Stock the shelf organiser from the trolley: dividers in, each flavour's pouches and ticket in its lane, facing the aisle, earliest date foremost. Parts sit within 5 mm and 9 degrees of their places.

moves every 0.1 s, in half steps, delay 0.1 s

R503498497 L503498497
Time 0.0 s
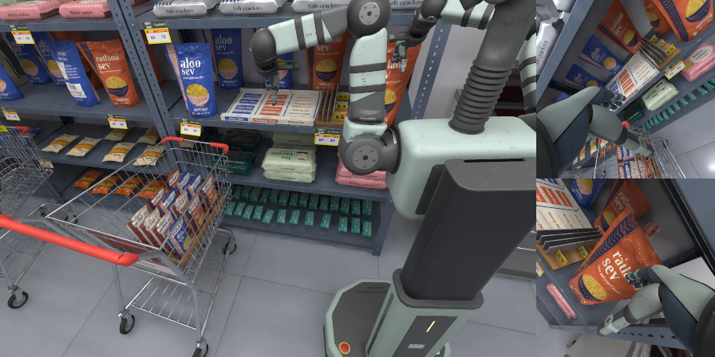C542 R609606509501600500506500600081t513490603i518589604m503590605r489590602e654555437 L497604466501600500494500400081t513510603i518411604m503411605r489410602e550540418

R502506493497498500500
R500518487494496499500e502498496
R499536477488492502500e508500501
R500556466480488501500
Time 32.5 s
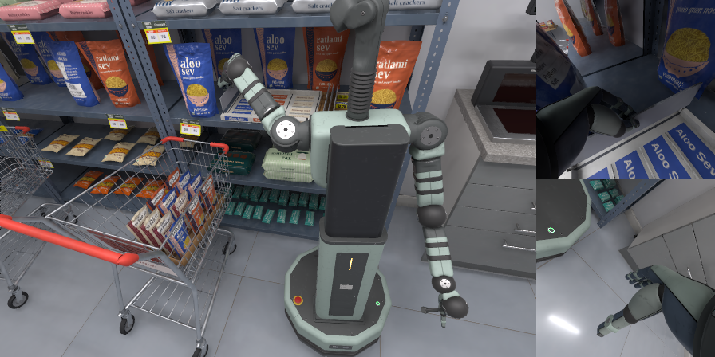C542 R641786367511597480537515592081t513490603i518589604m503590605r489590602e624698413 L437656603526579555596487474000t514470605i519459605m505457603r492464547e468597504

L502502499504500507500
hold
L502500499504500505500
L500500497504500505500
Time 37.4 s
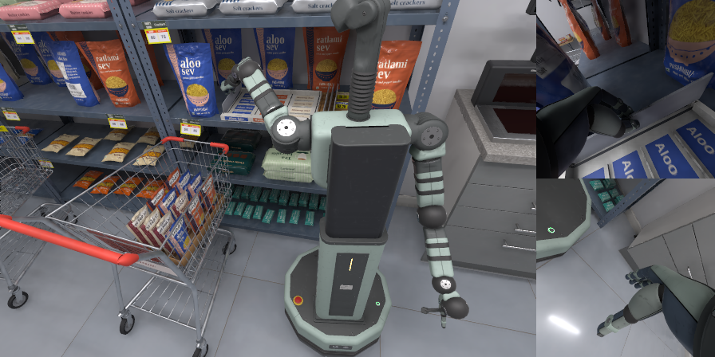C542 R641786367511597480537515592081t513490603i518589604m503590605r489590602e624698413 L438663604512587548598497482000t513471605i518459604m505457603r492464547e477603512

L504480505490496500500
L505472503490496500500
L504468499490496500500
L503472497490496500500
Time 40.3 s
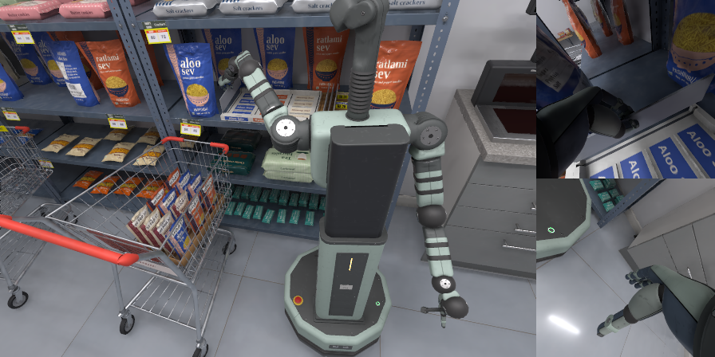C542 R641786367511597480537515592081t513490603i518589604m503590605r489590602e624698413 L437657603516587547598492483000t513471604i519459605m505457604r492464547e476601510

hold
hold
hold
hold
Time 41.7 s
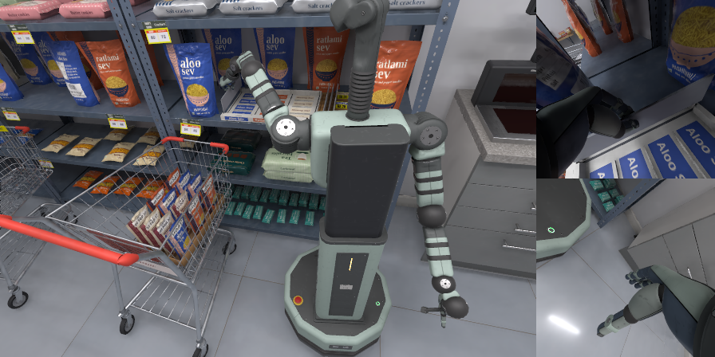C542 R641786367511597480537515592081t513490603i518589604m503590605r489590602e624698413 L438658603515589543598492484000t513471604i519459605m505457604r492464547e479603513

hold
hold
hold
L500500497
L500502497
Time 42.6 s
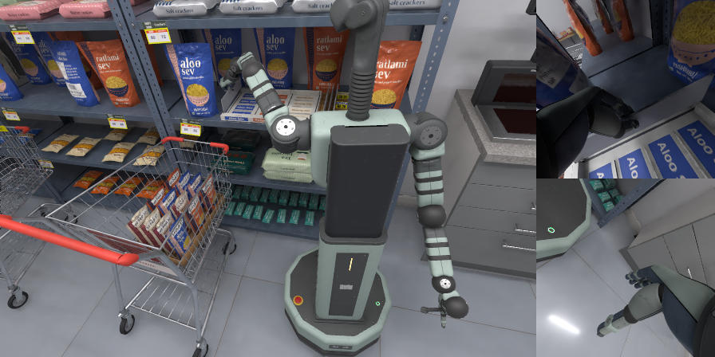C542 R641786367511597480537515592081t513490603i518589604m503590605r489590602e624698413 L437660603514589543599492485000t513471604i519459605m505457604r492464547e479604513

L501502494500500500500t502490497i499506497m500504498
L499500493
hold
hold
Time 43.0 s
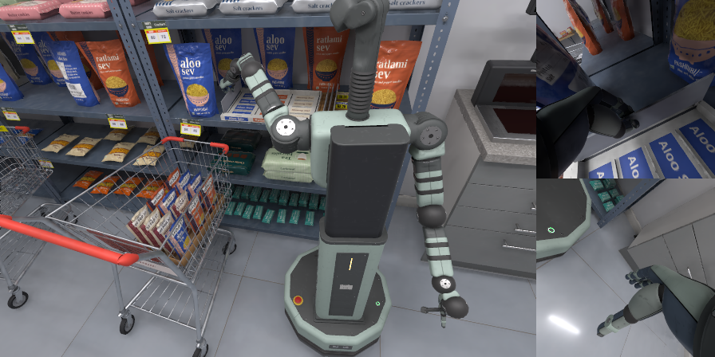C542 R641786367511597480537515592081t513490603i518589604m503590605r489590602e624698413 L437661602514589543599492485000t513471604i519459604m505457604r492464547e479604513

hold
hold
hold
L503496497
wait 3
L500500497
L500502497497500500500
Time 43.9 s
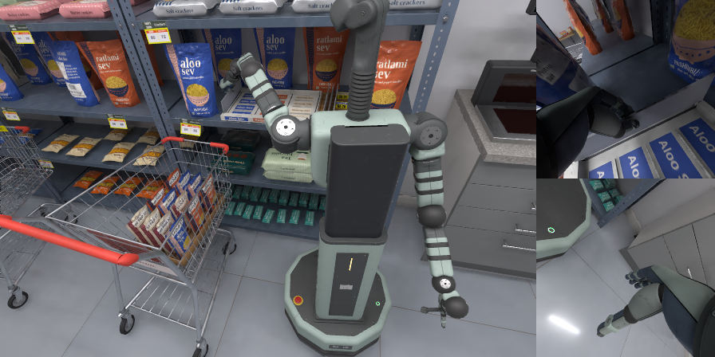C542 R641786367511597480537515592081t513490603i518589604m503590605r489590602e624698413 L438660602514589543599492485000t513471604i519459604m505457604r492464547e479603513

L500504497
L502506499497500500500
L502512499497500500500
L503516500496500501500
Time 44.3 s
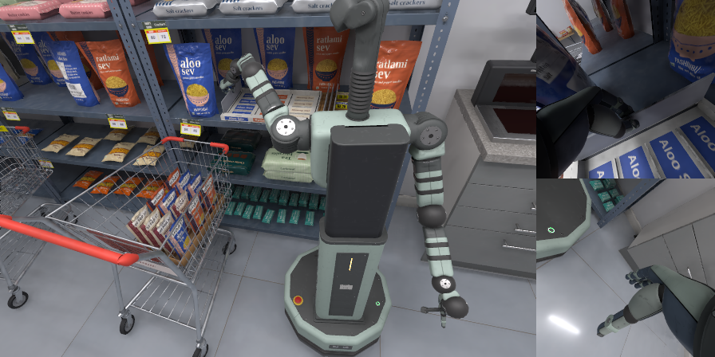C542 R641786367511597480537515592081t513490603i518589604m503590605r489590602e624698413 L437662602514590541599491485000t513471604i519459604m505457604r492464547e480606514

L503518500
L503516500498500501500
hold
hold
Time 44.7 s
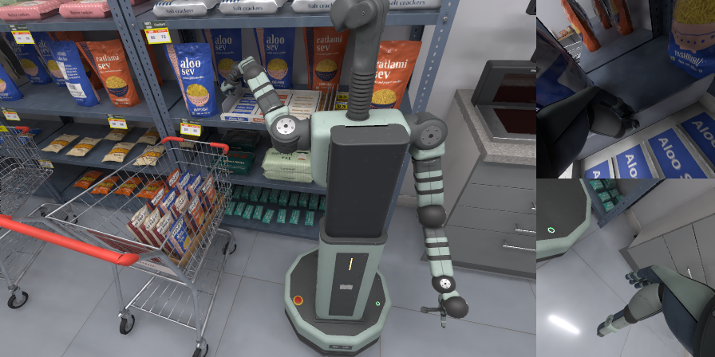C542 R641786367511597480537515592081t513490603i518589604m503590605r489590602e624698413 L438666603513591539599492485000t514471604i519459604m505457603r492464547e481608515

L502502499t500492498i499504499
Lt500497499i500501499m500501499
Lt500501500i500499500m500499500
hold
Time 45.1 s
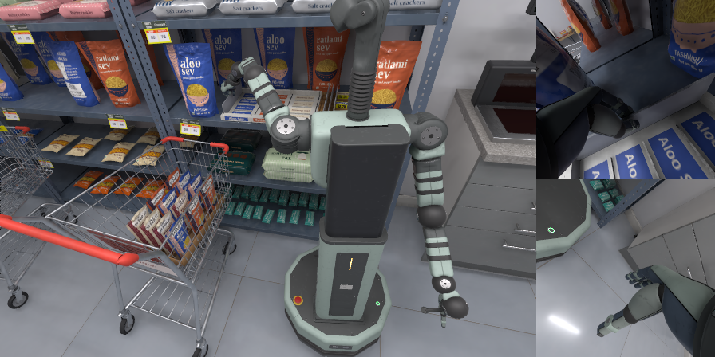C542 R641786367511597480537515592081t513490603i518589604m503590605r489590602e624698413 L438666603513591539599492485001t513472605i519459604m505457603r492464547e481608515

Lt500501500i500499500m500499500
Lt500501500i500499500m500499500
Lt500503500i500497500m500497500
Lt500504500i500496500m500496500
Lt500502500
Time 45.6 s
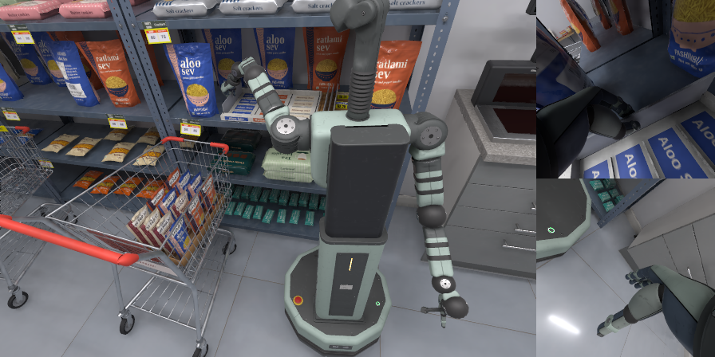C542 R641786367511597480537515592081t513490603i518589604m503590605r489590602e624698413 L438666603514591539599492485008t513475605i519456604m505454603r492464546e481609515

hold
L500498497t500498500
L500490497
L500482497
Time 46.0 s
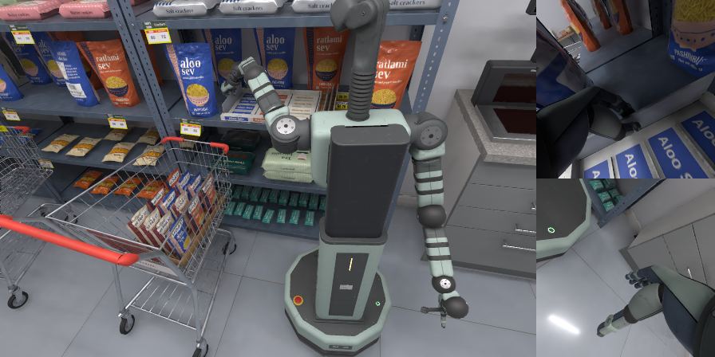C542 R641786367511597480537515592081t513490603i518589604m503590605r489590602e624698413 L438666603514591539599492485009t513475605i519454604m505452603r492464547e481608515

L502464499i500498501m500498501r500501502
L500454497503500500500i500495501m500497501r500502505
L499450493508502504500r500502505
L498456488514504504500i501496500m500498501r500502505
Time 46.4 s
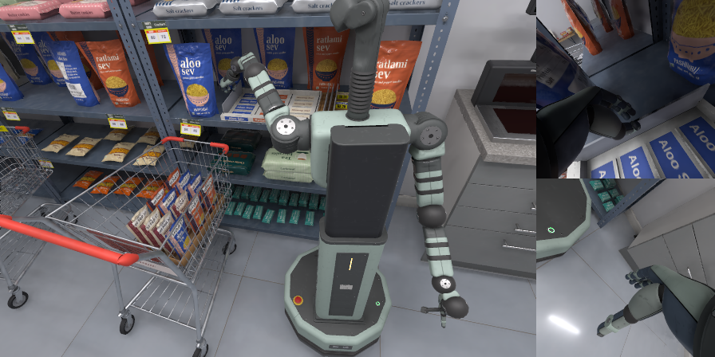C542 R641786367511597480537515592081t513490603i518589604m503590605r489590602e624698413 L438658603513590541599493485012t513474605i519450605m505449604r492466551e480603513

L497466484522506505500m500498501r500501504e448452452
L499474483529510507500r500500503
L499480483530510509500r500500502
L500486484526508507500
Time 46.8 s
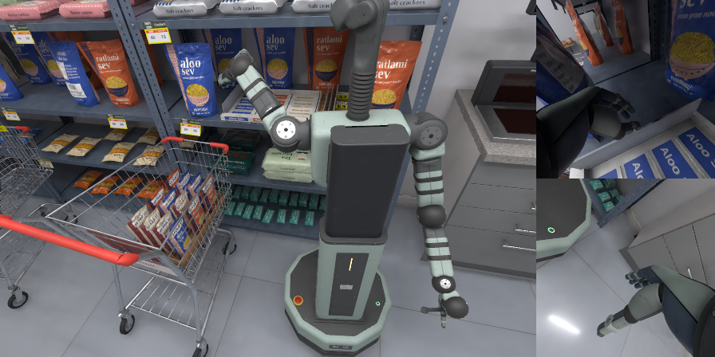C542 R641786367511597480537515592081t513490603i518589604m503590605r489590602e624698413 L437652600512582557598501478014t513474605i520448605m505448605r492466555e469594502

L501492489519506505500r500500501
L502494493513504503500
L502496496507502502500
hold
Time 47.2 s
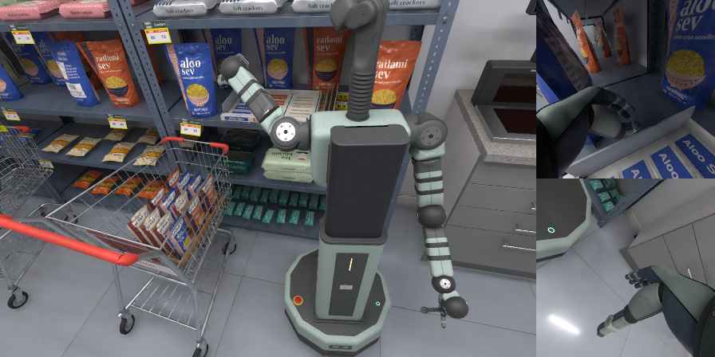C542 R641786367511597480537515592081t513490603i518589604m503590605r489590602e625698413 L437651599512575565597506475014t513474605i520448605m505448605r492466555e464593497

hold
hold
L511500494498504501500
L523502487497510503500
L536506475494516505500
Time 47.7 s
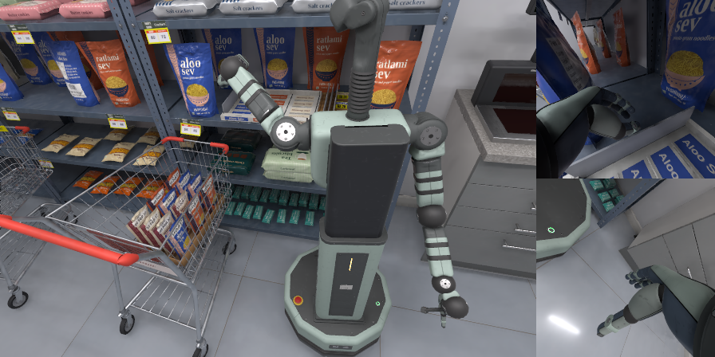C542 R641786367511597480537515592081t513490603i518589604m503590605r489590602e625698413 L439651598513576564596507473014t513474605i520448605m505448605r492466555e463592496

L551508468491524508500
L568514460488532510500
L578518453485536510500
L584518451483538511500
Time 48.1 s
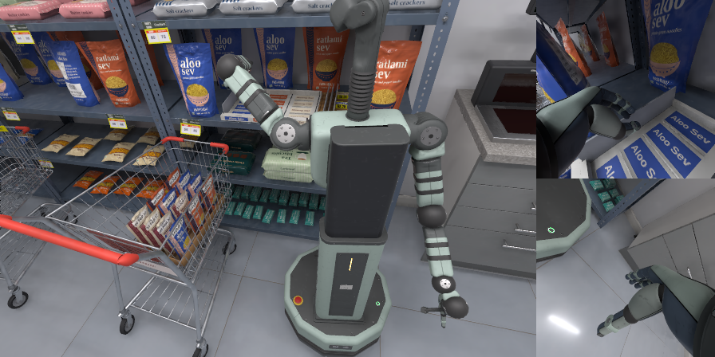C542 R641786367511597480537515592081t513490603i518589604m503590605r489590602e625698413 L451654591520581555589509454014t513474605i520448605m505448605r492466555e461587490

L586518450485540513500
L587520449485540513500
L586520450483540511500
L583518452483540514500
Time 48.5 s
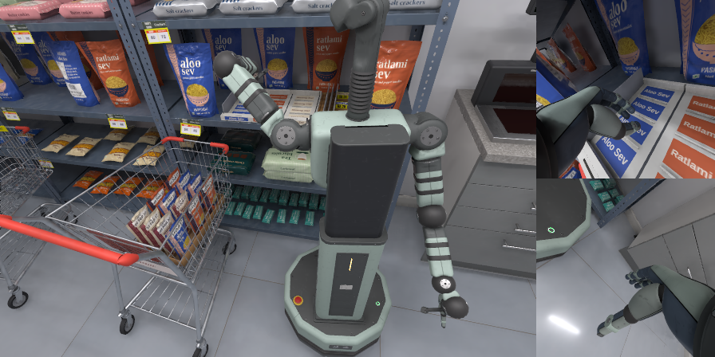C542 R641786367511597480537515592081t513490603i518589604m503590605r489590602e625698413 L470659580526589538570509430014t513474605i520448605m505448605r492466555e461583485

L581518454486540514500
L572516456489538515500e508490494
L564514458490538516500e505492493
L555510460491540518500
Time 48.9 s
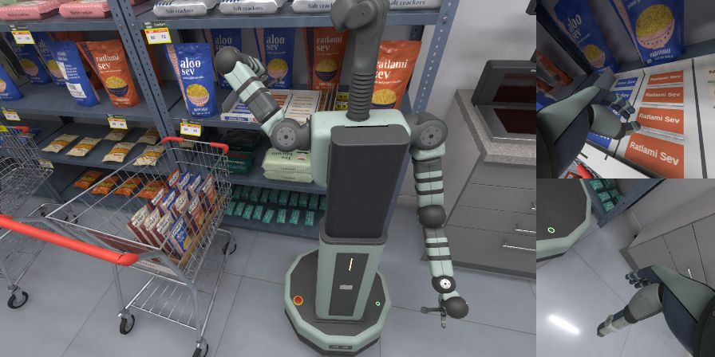C542 R641786367511597480537515592081t513490603i518589604m503590605r489590602e625698413 L487662570525595521546508412014t513474605i520448605m505448605r492466555e464580484

L549508459495540519500
L546508459495540519500
L545508460495540519500
L546508462495540519500
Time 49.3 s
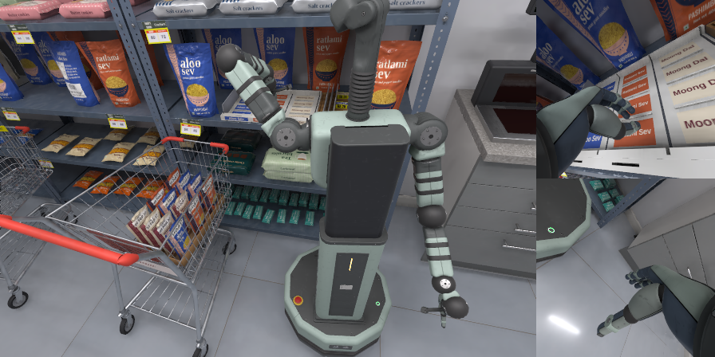C542 R641786367511597480537515592081t513490603i518589604m503590605r489590602e625698413 L497664561516598511516509402014t513474605i520448605m505448605r492466555e466578482

L546508462497538518500
L545508463498538520500
L544506466498540520500
L544502474501540520500
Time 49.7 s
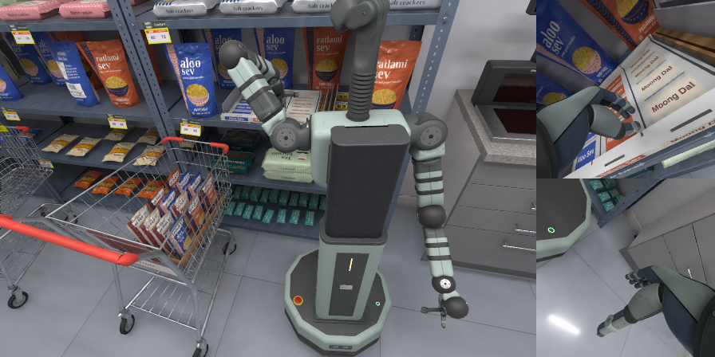C542 R641786367511597480537515592081t513490603i518589604m503590605r489590602e625698413 L507666553504600506486507401014t513474605i520448605m505448605r492466555e469575482

L542498481504540517500
L539496491507538518500
L539494497508538516500
L537494498511540517500
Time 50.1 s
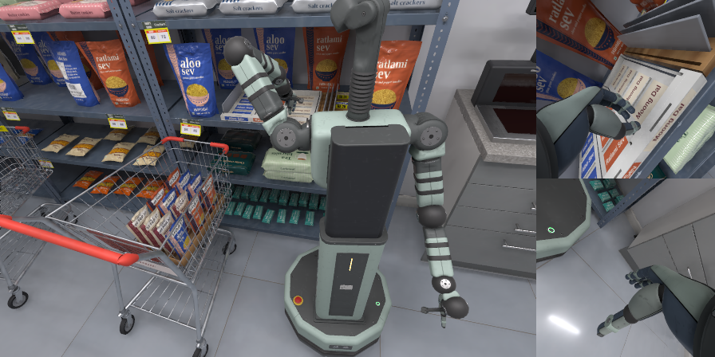C542 R641786367511597480537515592081t513490603i518589604m503590605r489590602e625698413 L515666550492599511457506410014t513474605i520448605m505448605r492466555e473573483

L538492499511540517500
L537492501511540517500
L537492501511540517500
L538490499510540515500
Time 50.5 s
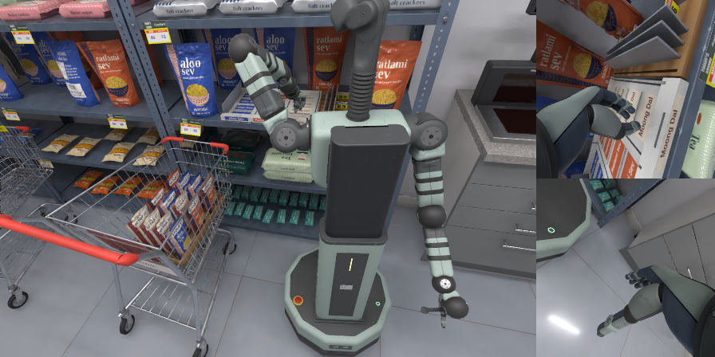C542 R641786367511597480537515592081t513490603i518589604m503590605r489590602e625698413 L523664551485596522432506427014t513474605i520448605m505448605r492466555e476572485

L538490499511540514500e508502509
L541488502515538511500e506504511
L548486505516538510500e510502512
L552482506518540509500
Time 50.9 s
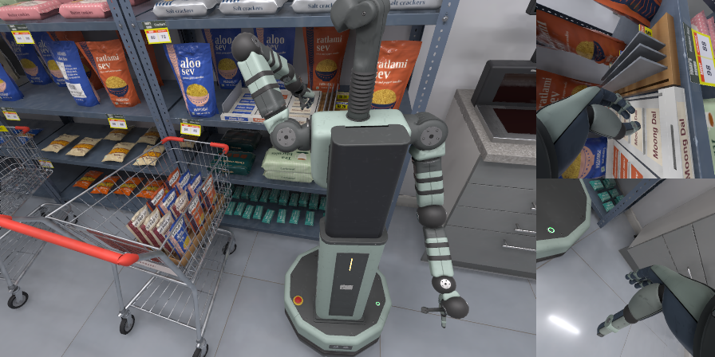C542 R641786367511597480537515592081t513490603i518589604m503590605r489590602e625698413 L532662552484592536413504451014t513474605i520448605m505448605r492466555e479572487

L556480508518540506500
L559478508519540505500
L557478510519540505500
L559478511521540503500
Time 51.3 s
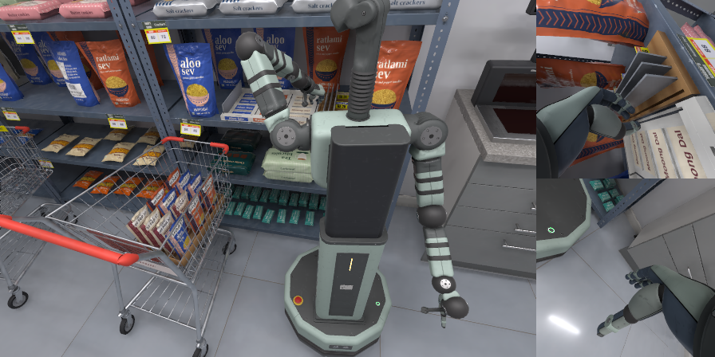C542 R641786367511597480537515592081t513490603i518589604m503590605r489590602e624698413 L544657555493585553402505479014t513474605i520448605m505448605r492466555e482573490

L559478511520538502500
L559480511518538503500
L556482514518536503500
L549490519515532503500
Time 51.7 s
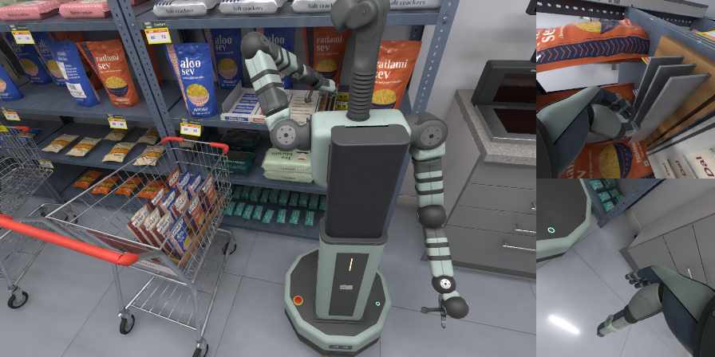C542 R641786367511597480537515592081t513490603i518589604m503590605r489590602e624698413 L557652558507576564400503508014t513474605i520448605m505448605r492466555e486575494

L540500524511524501500
L529510528508516501500
L519514526506510501500
L511512520
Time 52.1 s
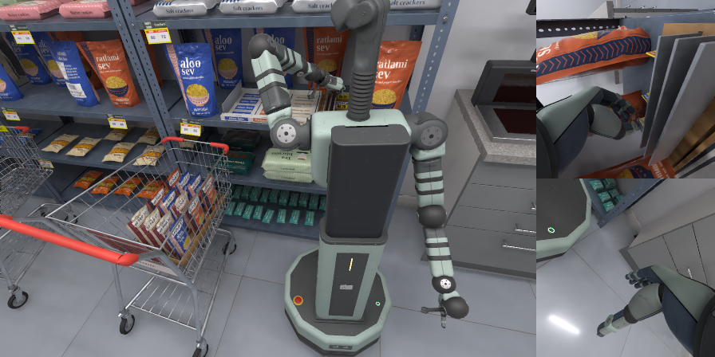C542 R641786367511597480537515592081t513490603i518589604m503590605r489590602e624698413 L565653564517571568403500524014t513474605i520448605m505448605r492466555e491579500

L503508513
L499504506
hold
hold
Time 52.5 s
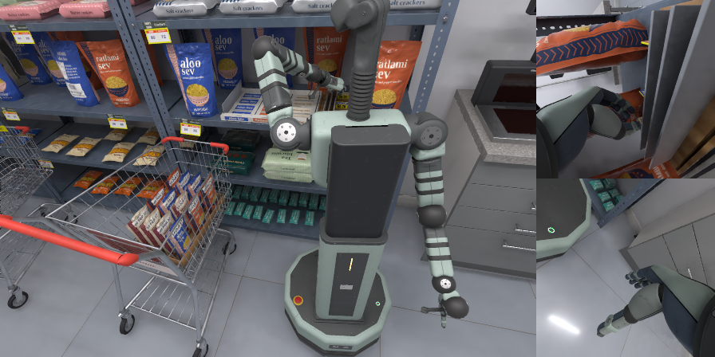C542 R641786367511597480537515592081t513490603i518589604m503590605r489590602e624698413 L566655567518571569403500525014t513474605i520448605m505448605r492466555e492580502

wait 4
L497500500
hold
hold
hold
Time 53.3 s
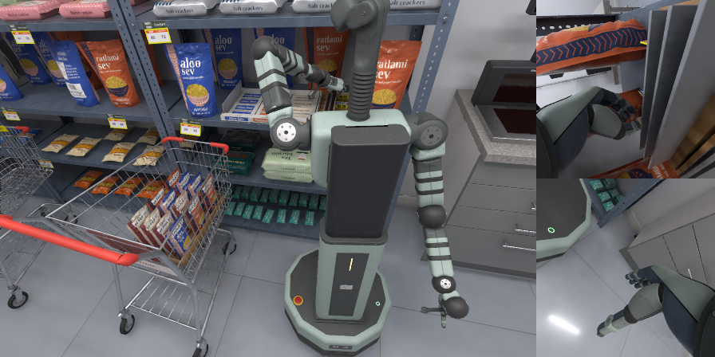C542 R641786367511597480537515592081t513490603i518589604m503590605r489590602e624698413 L566655567518571569403500525014t513474605i520448605m505448605r492466555e492581502

L499504498
L497510497499498498500
L497518497
L497524500502498499500
L497526500
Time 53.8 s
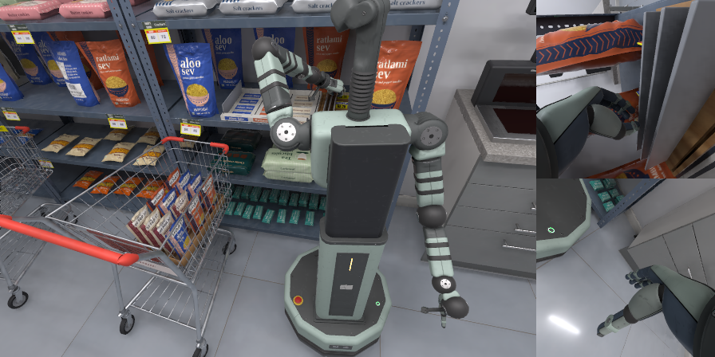C542 R641786367511597480537515592081t513490603i518589604m503590605r489590602e624698413 L566658567517571568403501524014t513474605i520448605m505448605r492466555e492582504

L497524500
L499516498
L499512498
Lt501501500
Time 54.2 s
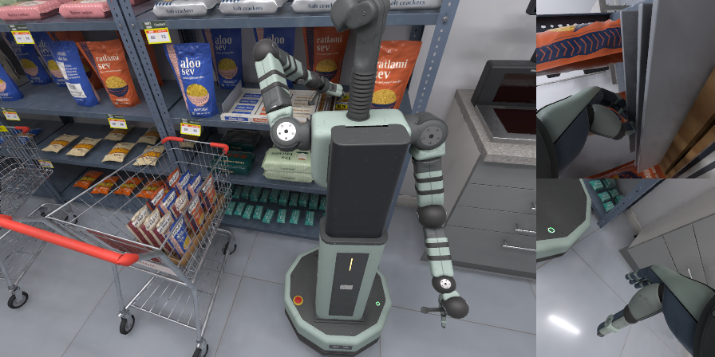C542 R641786367511597480537515592081t513490603i518589604m503590605r489590602e624698413 L566662567517570569403500524012t512473604i520448605m505448605r492466555e492584505

hold
L496502501t501499500i500501500m500502500
Lt501496500i500504500m500505500
Lm500505500
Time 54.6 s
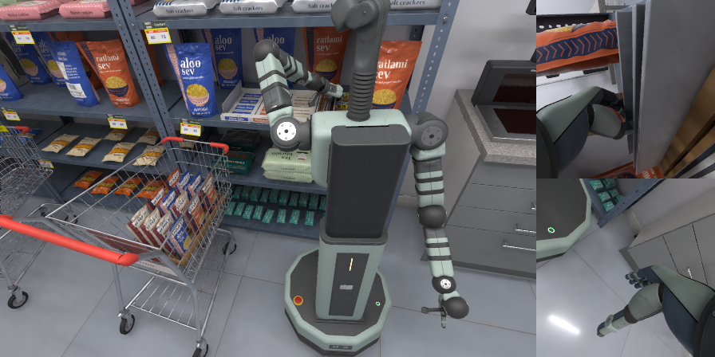C542 R641786367511597480537515592081t513490603i518589604m503590605r489590602e624698413 L566662567517570569403500524010t512471604i520449605m505448605r492466555e492584506

Li500504501m500505500
Lt500497501i500504501m500505500
Lt500500501m500505500
Lt500498499i500500499m500501499
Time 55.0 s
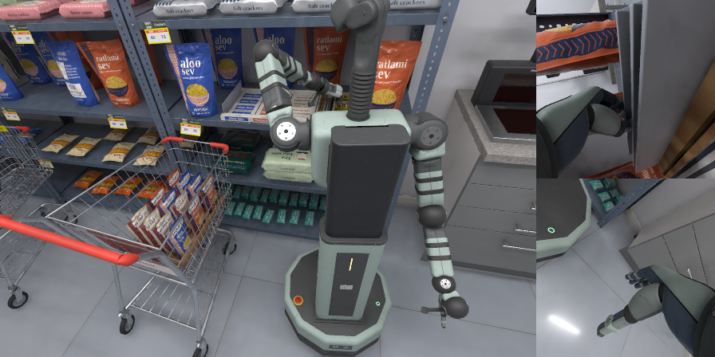C542 R641786367511597480537515592081t513490603i518589604m503590605r489590602e624698413 L565662567517570569403501524002t513469605i520455606m505454606r492466555e492584506

Lt501492496i500501498m500502498r500500499
Lt501487495i499503498m499503497r500500497
Lt501489496
Li499504499m499504498
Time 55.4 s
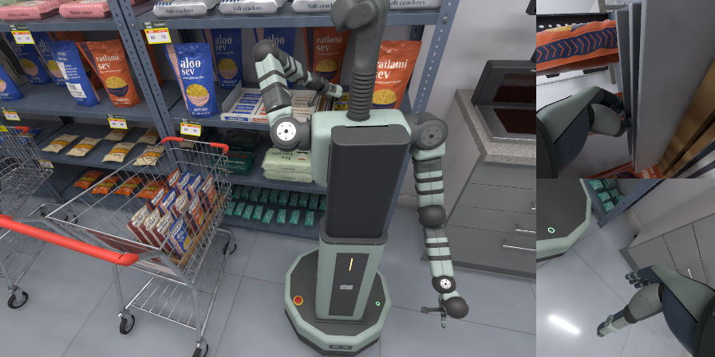C542 R641786367511597480537515592081t513490603i518589604m503590605r489590602e624698413 L565663567517570569403501524000t513467604i519455605m505454605r492466554e492584506

Lr500500498
Lr500500498
Lr500500498
hold
Lr500500498
L499494498
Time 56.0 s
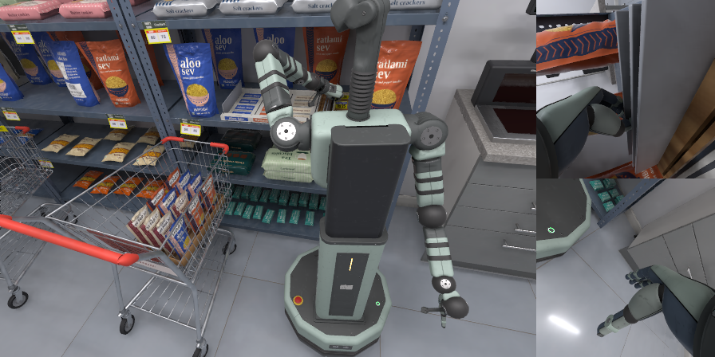C542 R641786367511597480537515592081t513490603i518589604m503590605r489590602e624698413 L565663567517570569403501524000t513467604i519455605m505454605r492466550e492584506

L499484498
L500466500t501492497r500499498e490488488
L499446498t501494498i500503499m500503499
L495426497
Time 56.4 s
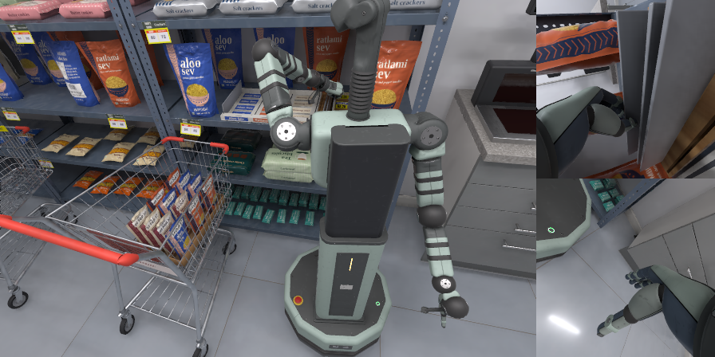C542 R641786367511597480537515592081t513490603i518589604m503590605r489590602e624698413 L565657567517571569403500524000t513467604i519454605m505454605r492465548e491582503

L489416499t501493498r500499499
L467422501t500491497i499504498m500504498
L441438504499500498500i499505498r500499499
L414460509499500496500
